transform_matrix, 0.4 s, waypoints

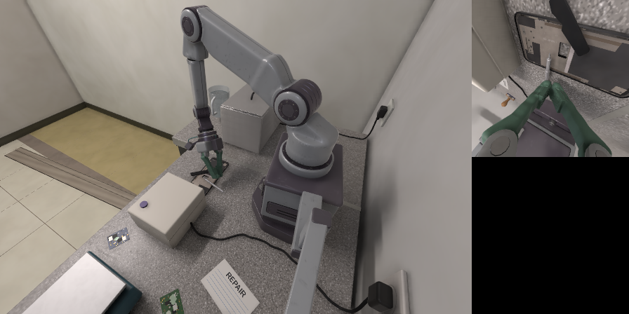R 254 -12 44, -40 43 -81, -28 -90 -34, 0. Camera 30 383 551, 26 -68 -69, -93 -36 0
matrix: 0.873 -0.280 -0.400 0.254 -0.089 -0.896 0.434 -0.012 -0.480 -0.343 -0.807 0.044; gripper: 0.000

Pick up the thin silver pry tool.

matrix: 0.885 -0.311 -0.346 0.253 -0.132 -0.881 0.454 -0.009 -0.446 -0.356 -0.821 0.046; gripper: 0.024
